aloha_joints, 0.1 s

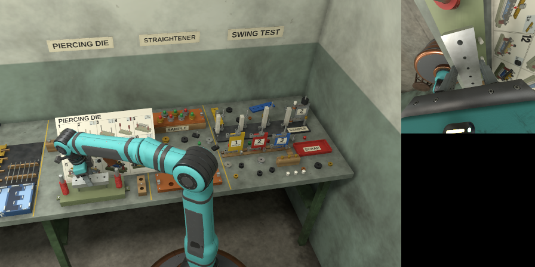R joints -56 -2 108 -7 83 145, 380 429 101, 1 -21 -98, 100 5 0, 50. Base. Camera -709 157 1300, 73 -13 -67, -15 -99 3
[-0.982, -0.027, 1.887, -0.123, 1.449, 2.526, 0.45, 0.000, 0.000, 0.000]

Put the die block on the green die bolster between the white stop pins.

[-0.983, -0.024, 1.892, -0.124, 1.443, 2.528, 0.36, 0.000, 0.000, 0.000]
